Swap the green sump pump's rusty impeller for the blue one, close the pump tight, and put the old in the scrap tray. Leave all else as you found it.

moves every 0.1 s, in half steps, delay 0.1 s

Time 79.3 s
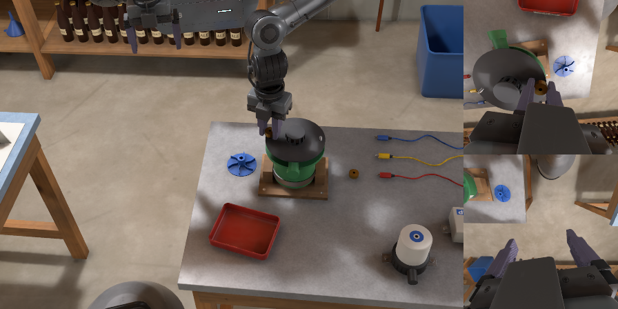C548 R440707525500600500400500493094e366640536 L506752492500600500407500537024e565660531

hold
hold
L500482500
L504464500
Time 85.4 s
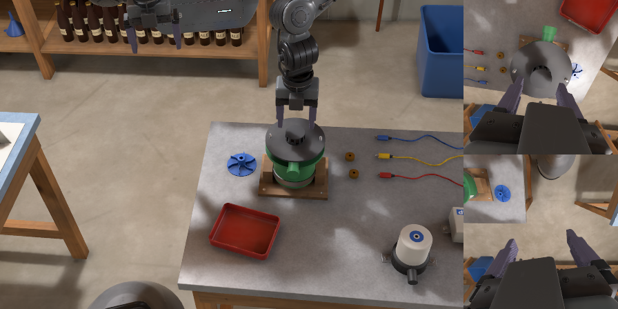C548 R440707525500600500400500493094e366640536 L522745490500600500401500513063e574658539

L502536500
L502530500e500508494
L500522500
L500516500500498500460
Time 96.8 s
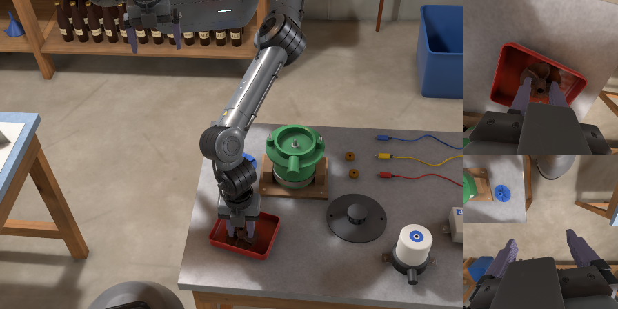C548 R440707525500600500400500493094e366640536 L486789445500600500401500512036e513696511

hold
L500482500
L500464502500502500500
L500456508500512500500
L501458518500528500500
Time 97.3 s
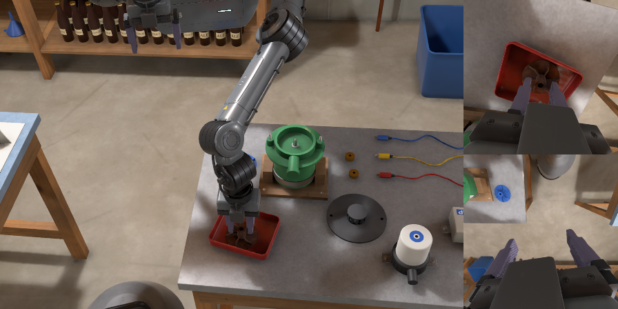C548 R440707524500600500400500493094e366640536 L486782446500600500401500516036e516691511

L502466530500558500500
L500476538500588500500
L498484544502602500500
L500486544502606500500
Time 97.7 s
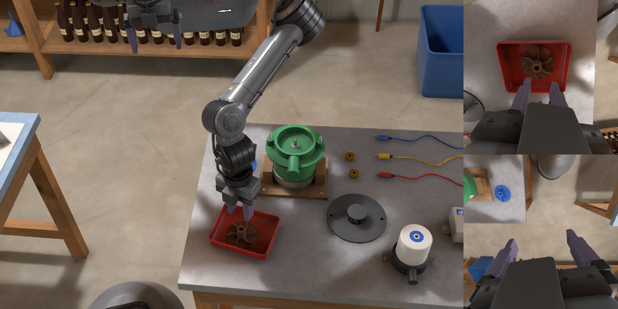C548 R440707525500600500400500493094e366640536 L486776454500600500428500569036e525680513

L500486544500608500500
L500486544500608500500e533470510
L500486544502608500500e527472511
L500486544502608500500e523468513
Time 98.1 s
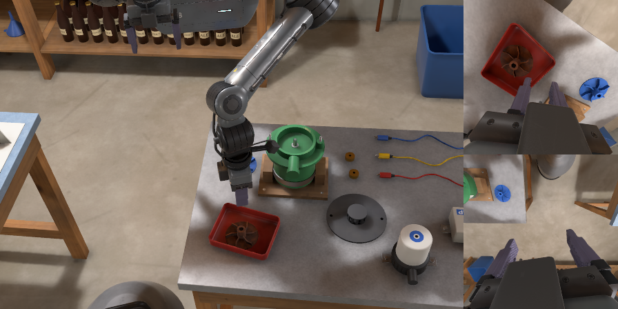C548 R440707525500600500400500493094e366640536 L486773463500600500503500600036e532672515

L500488544500608502500e519468513
L500490544500610500500e519470515
L500488544500608500500e519476513
L498486544502608500500e515470515
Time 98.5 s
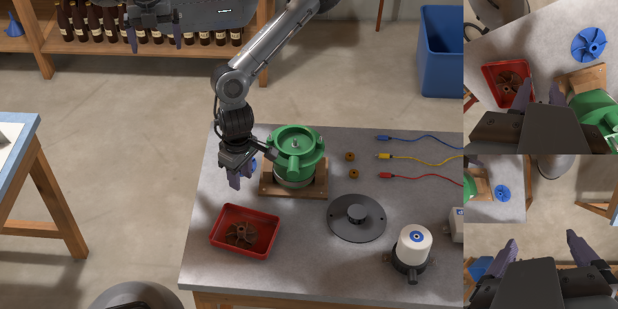C548 R440707525500600500400500493094e366640536 L486770473500600500577500564036e536665518

L500488544502608500500e517476513
L500490544500608500500e517478513
L500490544500608500500
L500490544500610500500e513478515
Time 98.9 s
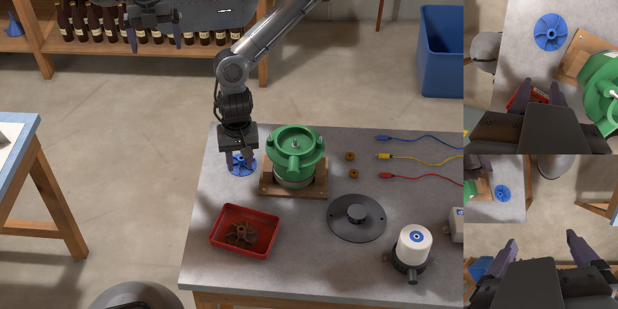C548 R440707525500600500400500493094e366640536 L487768483500600500599500486036e539659522

L501492546500610500500
L501494546502608500500
L498496544502608500500e511486509
L498502544500608500500
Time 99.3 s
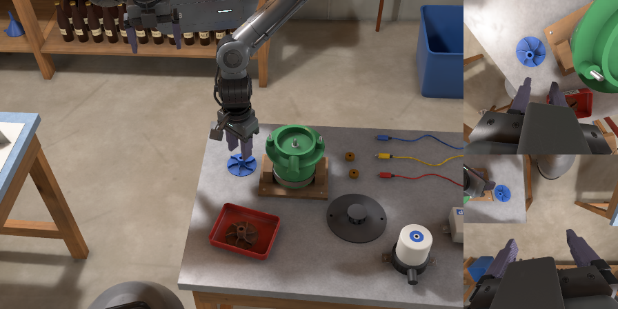C548 R440707525500600500400500493094e366640536 L487766494500600500555500417036e541655525

L500510544500608500500
L500518540502604500500e508502500
L500526528502582500500
L501530518500556500500
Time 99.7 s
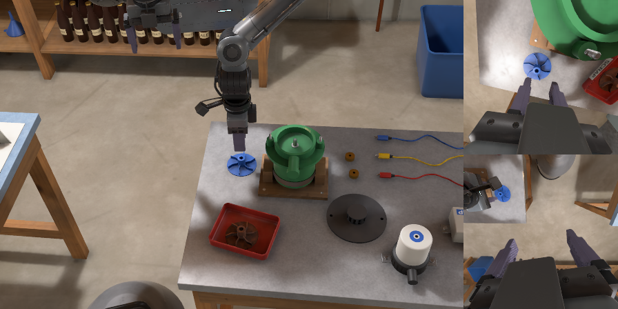C548 R440707525500600500400500493094e366640536 L487770502500600500483500401036e542655525

L500520508500530500500
hold
L500500500
hold
L500504500500502500500
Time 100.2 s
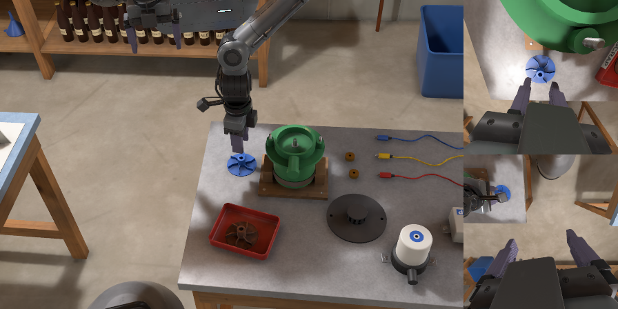C548 R440707525500600500400500493094e366640536 L487773503500600500470500404036e541655524

L500518500500508500500e507522490
L500536500500514500500e511542479
L500546502500518500500
L500546500500516500500
